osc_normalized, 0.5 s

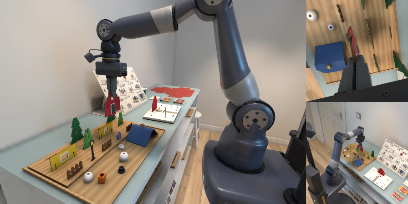R 549 18 207, 1 1 -100, 99 -10 1, 2. Base. Camera 244 523 356, 25 -92 -30, -96 -27 3

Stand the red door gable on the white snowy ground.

[-0.349, -0.637, -0.074, -0.003, 0.000, 0.022, 1.00, 0.000, 0.000, 0.000]
